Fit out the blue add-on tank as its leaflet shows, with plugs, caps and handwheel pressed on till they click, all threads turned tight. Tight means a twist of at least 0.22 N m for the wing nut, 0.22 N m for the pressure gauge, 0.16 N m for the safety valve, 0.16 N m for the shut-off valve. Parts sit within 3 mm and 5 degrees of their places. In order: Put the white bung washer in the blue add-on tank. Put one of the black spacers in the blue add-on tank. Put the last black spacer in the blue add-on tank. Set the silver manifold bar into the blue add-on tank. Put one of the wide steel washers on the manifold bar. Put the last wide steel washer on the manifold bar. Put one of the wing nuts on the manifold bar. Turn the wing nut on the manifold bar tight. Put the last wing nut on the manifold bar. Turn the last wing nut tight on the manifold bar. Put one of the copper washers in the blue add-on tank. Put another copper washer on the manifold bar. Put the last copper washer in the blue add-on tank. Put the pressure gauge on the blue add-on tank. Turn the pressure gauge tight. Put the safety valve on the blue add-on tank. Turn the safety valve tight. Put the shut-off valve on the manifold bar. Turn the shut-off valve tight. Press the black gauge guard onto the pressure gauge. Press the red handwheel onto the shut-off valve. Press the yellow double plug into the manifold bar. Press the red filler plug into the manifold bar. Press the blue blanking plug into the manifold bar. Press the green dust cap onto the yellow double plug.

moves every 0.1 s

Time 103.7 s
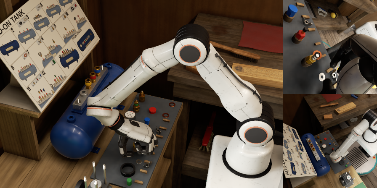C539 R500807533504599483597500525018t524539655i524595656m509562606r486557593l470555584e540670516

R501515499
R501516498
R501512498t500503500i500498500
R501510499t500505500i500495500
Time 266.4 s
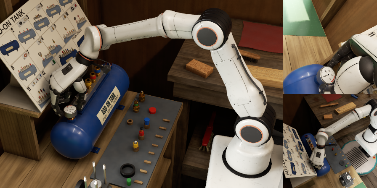C539 R437758545500600500410500456029t521532676i522601678m509562605r486557594l470556584e555661524

Rt500499500i500495500
Ri500495500
Rt501502500i500497500
Rt502517497i502485496m500500498r500500497l500500498
Rt503529493i504473492m500500495r500500496l501500496
Rt503534490i505467489r500500496l501501496
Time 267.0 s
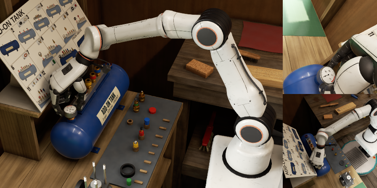C539 R437758545500600500410500457025t521533676i522597678m509562603r486557591l470556582e555661525

Rm500500495r500500496l501501496
Rt502534490i504467489m500500496r500500496l501501496
Rm500500496r500501496
R501499498500507500500t503534490m500500496r500501496l500501497
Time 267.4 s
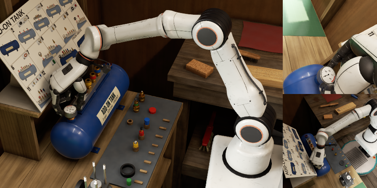C539 R437758545500600500410500457024t521534676i521597678m509562597r486557586l470557577e555661524

R501499498500517500500m500500496r499501496l500501497
R501499499501522500500m500500496r499501496l500501497
R501499499501523500500t508534490m500501496l500501497
R501499500501523500500t512534490r500502498
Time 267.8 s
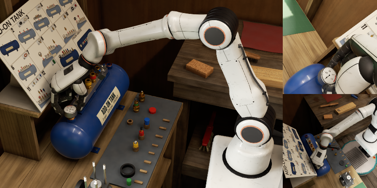C539 R437758545501600499401501485023t513535676i522596678m509562591r486558582l469558574e560658520

R501499500502523500500
R501499500502515501500t515534490m500501499r500502498l500501499
R501499500502507501500
Rt517534490r499502499
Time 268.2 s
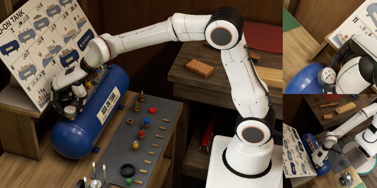C539 R437758545500600499400500506024t512535675i523596678m509564590r486560580l469560572e563656517

hold
Rt516529493i503473492
R501499499t507512498i501489497r500499500
R500499498t499500500i499500500
R500498498t499499500i499501500
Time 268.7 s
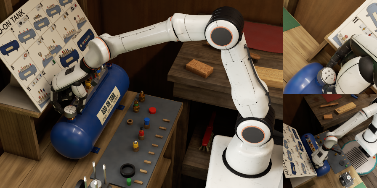C539 R437758545500600500400500506025t512533676i524596678m509564589r486560580l469560572e563656517

Rt500499500i499502500
R501489499t501499500i500502500
R502478499500501500500t501496500i500504500m500500501l500500501
R507476500500507500500t505494500i499507500m500499507r500500505l500499502
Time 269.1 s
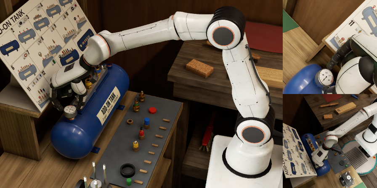C539 R437753545500600500400500508029t512531676i523599678m509564590r486560580l469560572e564655517

R513483502500516500500t507496500i499505500m500497510r500498505l501497507
R516489502500520500500t507499501i499503500m499498511r500498510l502495507
R516492502500521499500m499500508l501498507
R516495503501522499500m500501505r500499506
